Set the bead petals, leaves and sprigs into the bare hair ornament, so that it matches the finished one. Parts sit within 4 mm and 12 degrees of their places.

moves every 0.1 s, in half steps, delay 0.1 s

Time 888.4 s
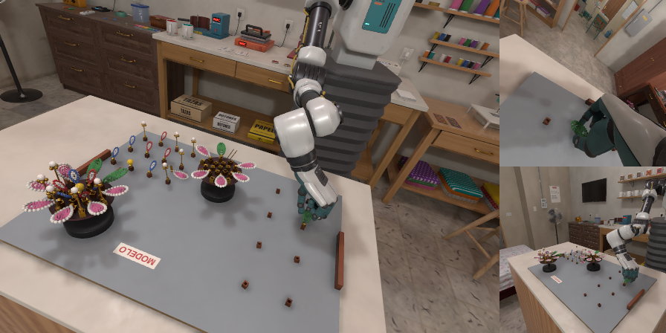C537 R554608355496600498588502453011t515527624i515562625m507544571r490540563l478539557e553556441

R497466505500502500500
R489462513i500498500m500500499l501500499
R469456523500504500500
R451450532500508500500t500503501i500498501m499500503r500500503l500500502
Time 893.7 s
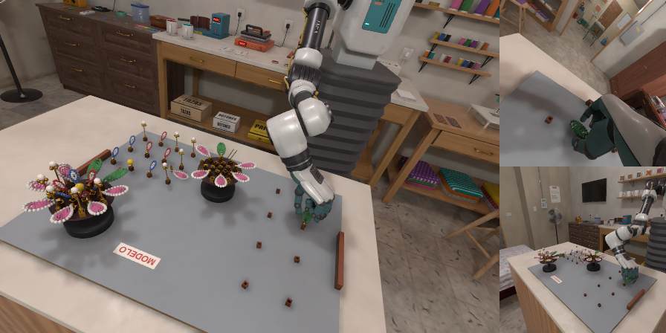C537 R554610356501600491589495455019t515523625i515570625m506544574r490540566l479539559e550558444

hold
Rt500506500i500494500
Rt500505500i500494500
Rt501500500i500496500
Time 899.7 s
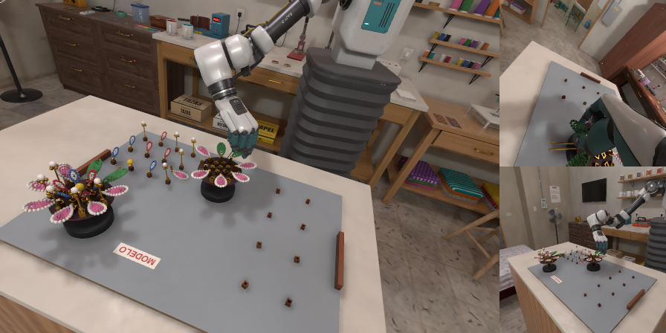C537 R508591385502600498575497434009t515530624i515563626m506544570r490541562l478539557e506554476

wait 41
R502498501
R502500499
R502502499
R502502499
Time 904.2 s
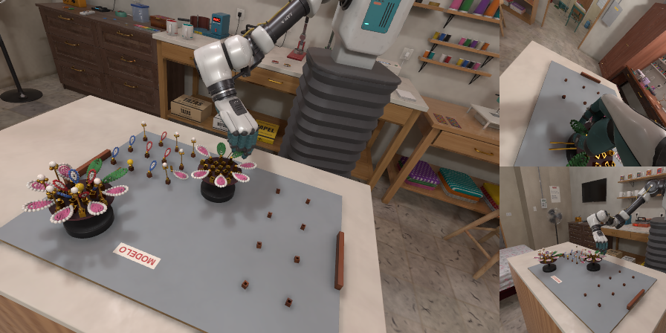C537 R508591385503600498575497434009t515530624i515563626m506544570r490541562l478539557e506554476

R502502501
R502500501
hold
hold
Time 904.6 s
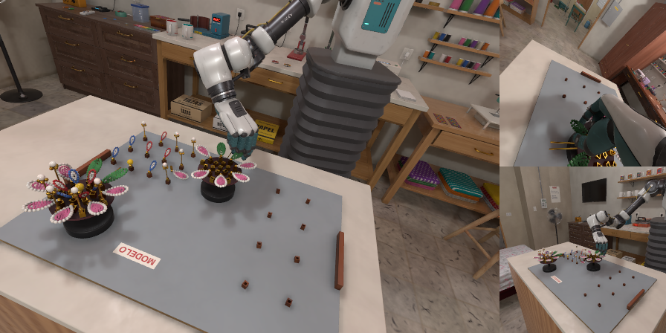C537 R508592385502600498575497434009t515530624i515563626m506544570r490541562l478539557e507554476

hold
Rt500502500i500498500
Rt499500500i500499500
Rt500498500i500502500
Rt500496500i500504500
Rt501496500i500505500
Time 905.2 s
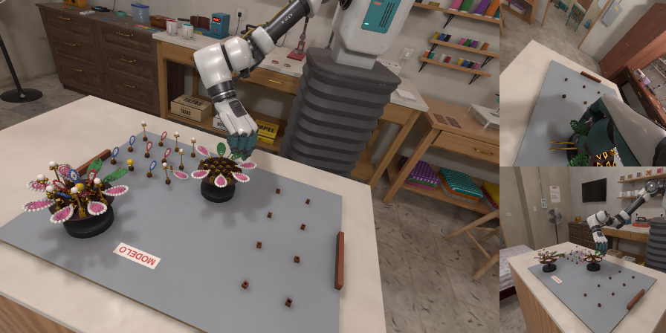C537 R508592385502600498575497434012t515528624i515565626m506544570r490541562l478539557e507554476

hold
Rt500499500m500500502r500500502l500500501
Rl500500502
Rm500500502r500500502
Rm500500502r500500502l501500502
hold
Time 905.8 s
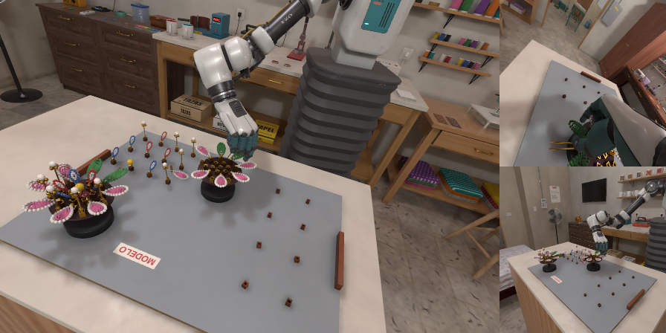C537 R508592385502600498575497434016t515525625i515569626m507544573r490541565l478539559e507554476

R502494501
R500484500
R496472501501502502500
R484464500499508502500t500504499i500495499
R465460501495514505500m500500499r500500499l500500499
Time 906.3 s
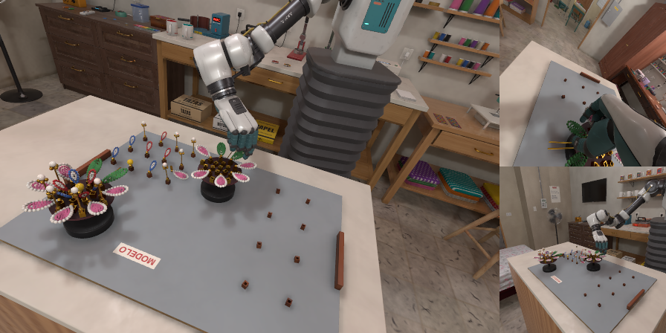C537 R507589385502600498575497434016t515525625i515569626m507544574r490541566l479539559e506553476

R444464501492520508500t500503499i500496499m499500500r500499500l501500500
R427476499491528511500m500500499r500500499l500500499
R417486498489532511500i500499500m500500498r500500498l500500498
R415494499489532513500
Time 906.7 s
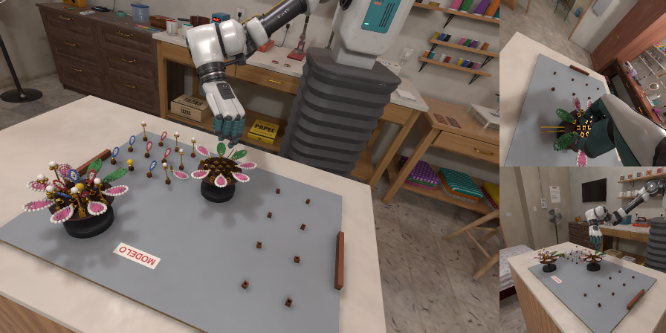C537 R496583384496600493565498424010t515529624i515564625m506544573r490540565l479539559e498547481

R413496499490532515500m500500498r500500498
R415498499492534515500t500497501i500501500m500500503r500500502l500500502
R414504497492534515500t500500501i500499500m500500502r500500502l500500501
R414514497492534517500t500501500m500500501r500500501
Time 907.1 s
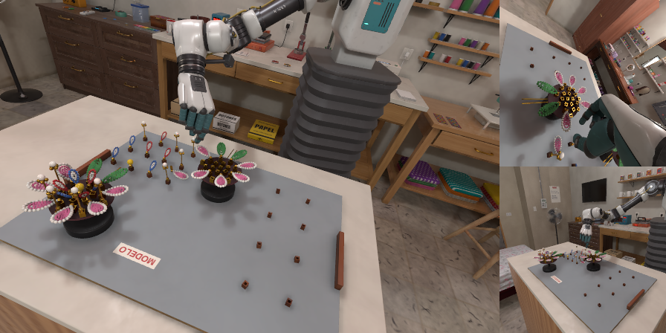C537 R474583384483598489543497410011t515528624i515564625m506544572r490540564l478539558e493542486

R412530497493534519500m500500498r500500498l501500499
R414548497495534518500t499500500i500502500m500500501r500500501l501500501
R416558496497532518500t500499500
R418562496497532518500
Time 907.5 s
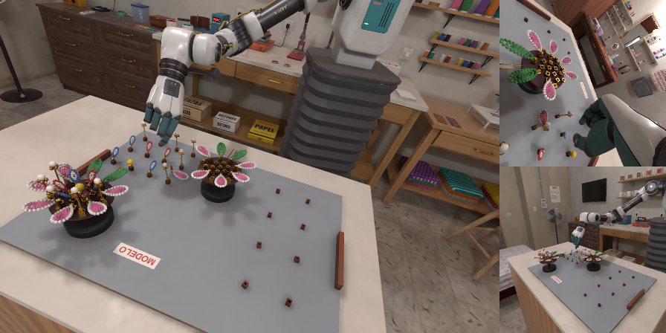C537 R457589383471595490523497403009t515529624i516563625m507544572r490540564l479539558e496545484

R426558495498528517500
R447546496499522513500
R468532496498514509500
R487518499500508506500
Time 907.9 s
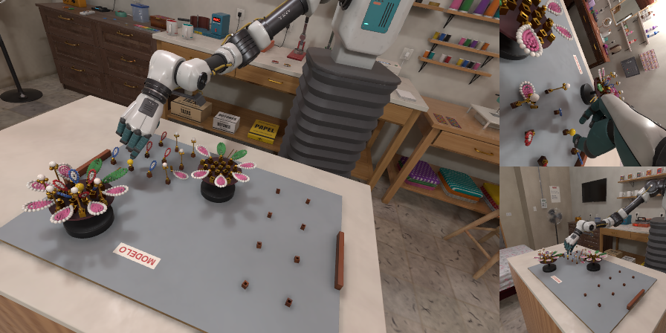C537 R440602382460591496502497400011t515528624i516565625m507544574r490540566l479539559e504551473

R498506501
hold
hold
R503496503
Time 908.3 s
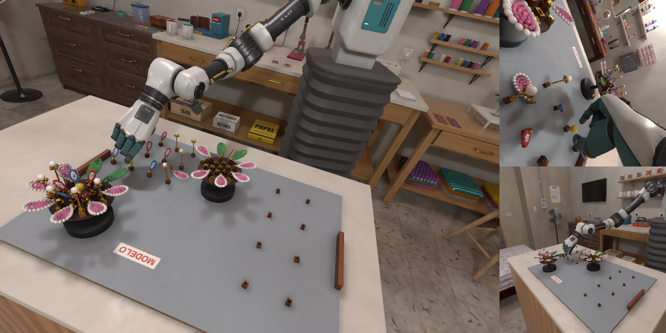C537 R439604382458591497500497400011t515528624i516565625m507544574r490540566l479539559e505551472

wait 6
R504498501
R504500499498500501500
R504504499
R502506501
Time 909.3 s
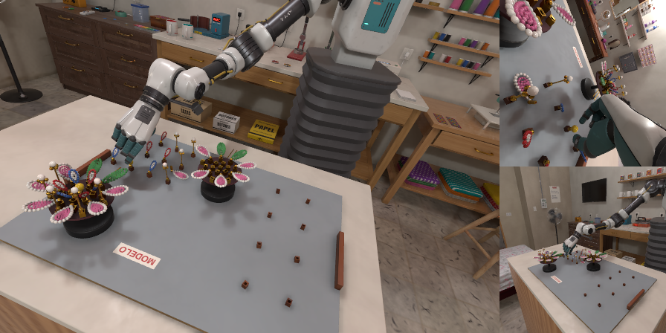C537 R439604382458590496500496400011t515528624i516565625m507544574r490540566l479539559e505551472

R502508501
R502506501
R502504501
R502504501
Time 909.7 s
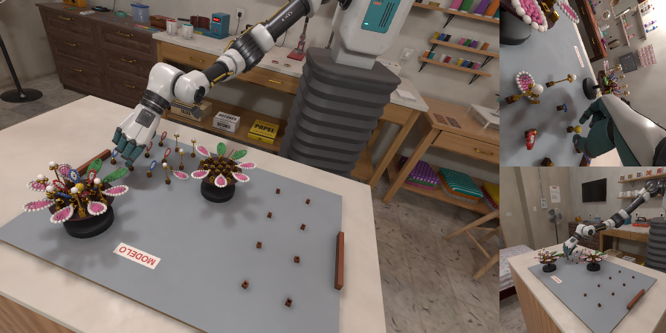C537 R439607382458590496500496400011t515528624i516565625m507544574r490540566l479539559e506552471

hold
R504498501
hold
R503498503t500504500i500497500
hold
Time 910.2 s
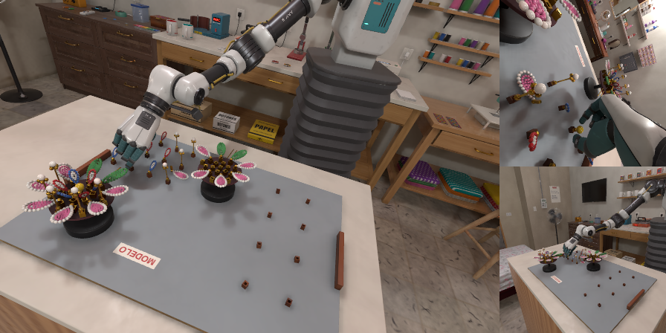C537 R439608382458590496500496400011t515528624i516565625m507544574r490540566l479539559e506552471

Ri500497500
Rt500503500i500496500
hold
Rt500503500i500496500
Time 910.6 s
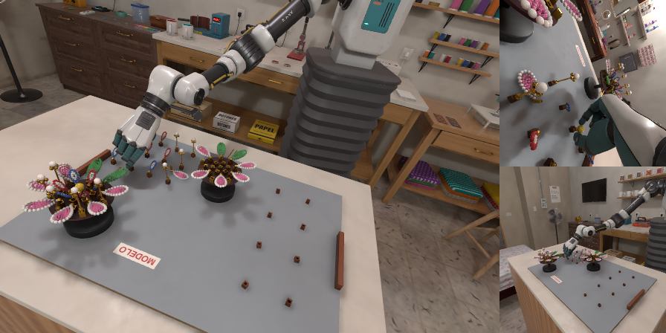C537 R439608382458590496500496400005t515532624i516561625m507544574r490540566l479539559e506552471

Rt500501500i500501500
Ri500498499m500500499r500500499l500500499
Rm500500498r500500498
Rt500502499i500496499m500500497l500500498
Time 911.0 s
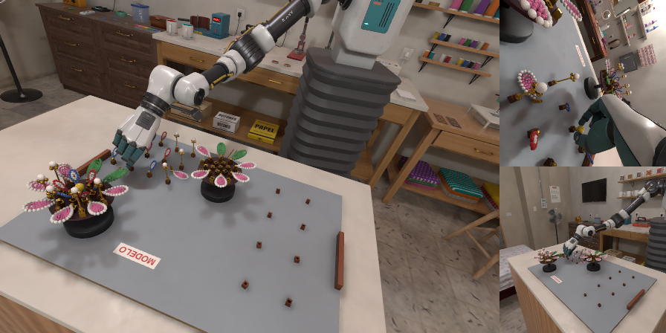C537 R439608382458590496500496400004t515533624i516560625m507544574r490540565l479539559e506552471

Ri500497500r500500498
Ri500498500
Rm500500499l500500499
Rr500500499
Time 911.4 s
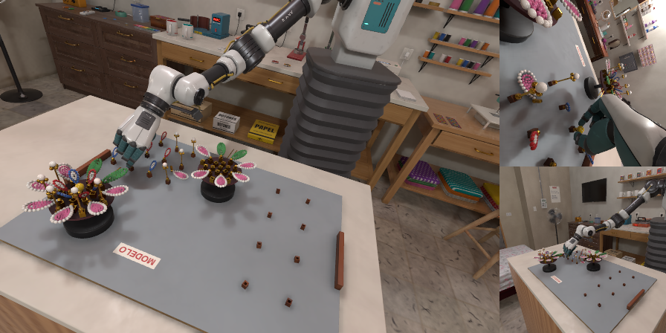C537 R439608382458590496500496400004t515533624i516560625m507544571r490540563l479539557e506552471

hold
R504496499502498501500
R504496499507498504500
hold
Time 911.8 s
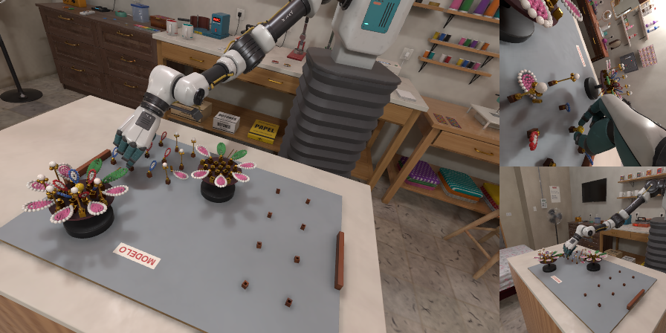C537 R439608382457590497501497400004t515533624i516560625m507544571r490540563l478539557e506552470

R504494501
R502490501
R502486501
R503480503
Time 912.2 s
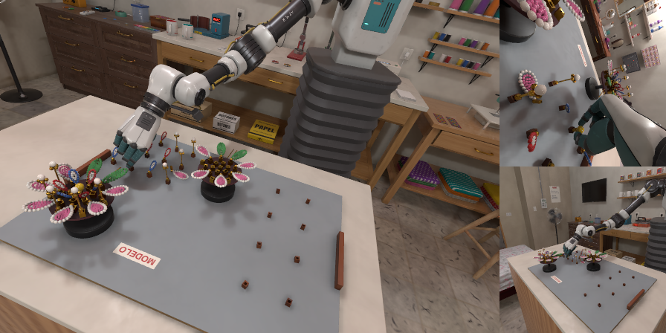C537 R439607382456590499501499400004t515533624i516560625m507544571r490540563l478539557e507552469

R505474503
R511466501
R522460498
R546450496500496500500
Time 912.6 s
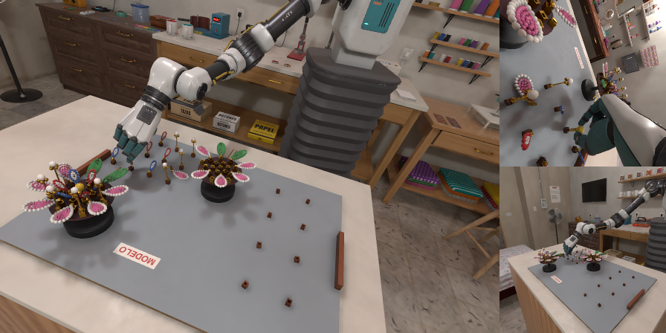C537 R441601381456590499501499400004t515533624i516560625m507544571r490540563l478539557e505552472

R570446491500492500500
R590440488500490500500
R602438486502490499500
R606438485502490499500
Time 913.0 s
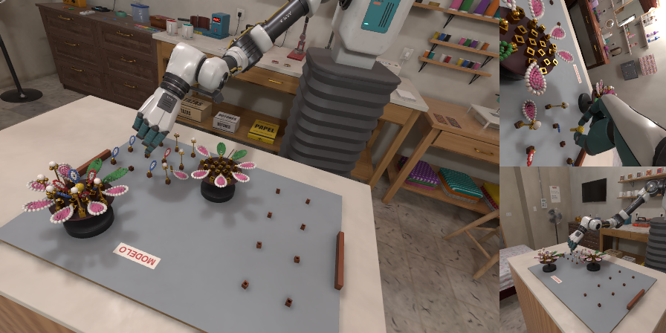C537 R458589379456590496508499400004t515533624i516560625m507544571r490540563l478539557e506554478

R603442484500490500500
R603454484499490498500
R603468484499490498500
R600490485500490500500
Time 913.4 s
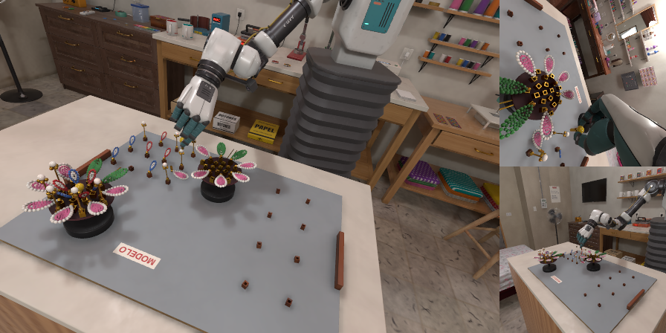C537 R479580375457590493515499401004t515533624i516560625m507544571r490540563l478539557e513560476

R596510486500490500500
R580522488502492499500
R560524492502494499500
R534518495
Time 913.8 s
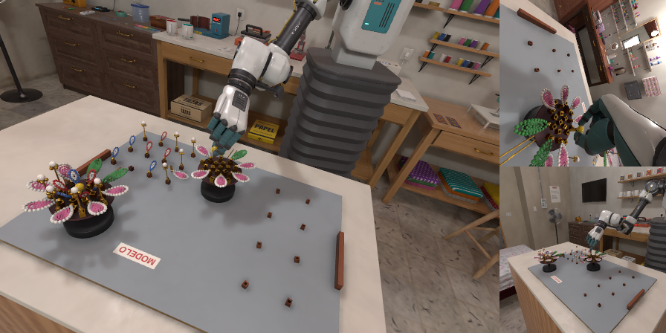C537 R495583373457590491520500402004t515533624i516560625m507544571r490540563l478539557e524566473

R516510498
R504502501
hold
hold
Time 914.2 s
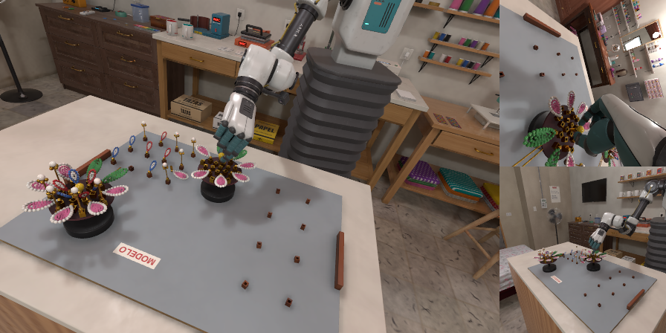C537 R498586372457590491521500402004t515533624i516560625m507544571r490540563l478539557e529568472

hold
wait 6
R503498503496500499500
R501500504493500496500
R501504504493500496500
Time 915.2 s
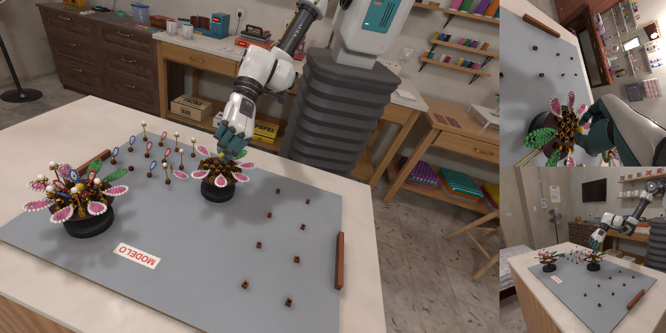C537 R498586372458590488521497402004t515533624i516560625m507544571r490540563l478539557e528568474

R501504504495500497500
R502506501
R502504501
R502504501
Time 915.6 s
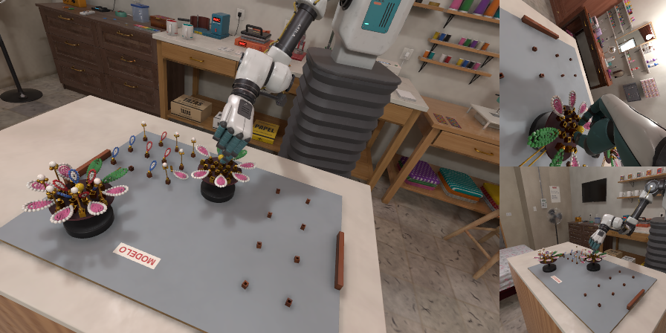C537 R498588373459590487521495402004t515533624i516560625m507544571r490540563l478539557e527568476

R502502501
R502502501
hold
hold
